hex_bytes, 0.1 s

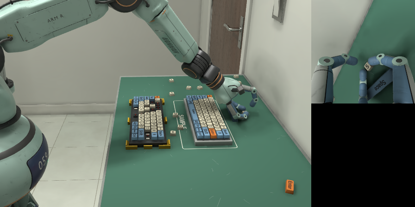R 315 517 1015, 74 67 0, -67 74 0, 28, tips 0 -23 132, 19 11 132, -19 11 132. Base. Camera 540, 0 43 90, 100 0 0

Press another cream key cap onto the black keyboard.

7FF8047CF800800800C7F800800800800800800800800800800800800
